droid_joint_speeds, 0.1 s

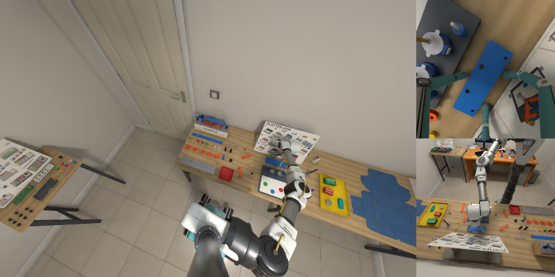R joints 65 23 -82 43 75 -72 12, 709 -304 816, 0 0 -100, 99 14 0, 87, tips 0 -50 199, 43 25 199, -43 25 199. Torso joints 486. Base. Camera 38 23 1994, 44 24 -87, 47 -88 -1

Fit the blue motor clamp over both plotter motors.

[0.00, 0.00, 0.00, 0.00, 0.00, 0.00, 0.00, 0.50, 0.000, 0.000, 0.000, 0.000, 0.000, 0.000, 0.000, 0.000, 0.000, 0.000, 0.000, 0.000, 0.00]
